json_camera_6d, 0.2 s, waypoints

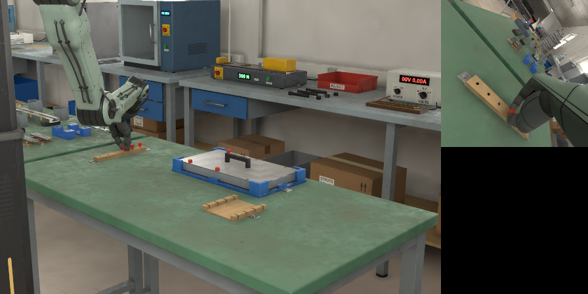R -351 -6 2321, 16 90 41, -71 -18 68, 0, tips 20 42 148, 22 69 150, 8 52 84, -13 49 74. Base. Camera 624, 0 -97 -26
{"arm": {"position": [-0.351, -0.006, 2.321], "rotation": [-0.683, 0.401, -0.611, -0.713, -0.184, 0.677], "gripper": 0.000, "thumb": [0.020, 0.042, 0.148], "index": [0.022, 0.069, 0.150], "middle": [0.008, 0.052, 0.084], "ring": [-0.013, 0.049, 0.074]}, "base": [0.000, 0.000, 0.000]}

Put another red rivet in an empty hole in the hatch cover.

{"arm": {"position": [-0.350, -0.021, 2.318], "rotation": [-0.683, 0.401, -0.611, -0.713, -0.183, 0.677], "gripper": 0.000, "thumb": [0.021, 0.054, 0.144], "index": [0.024, 0.056, 0.145], "middle": [0.008, 0.052, 0.080], "ring": [-0.013, 0.050, 0.071]}, "base": [0.000, 0.000, 0.000]}
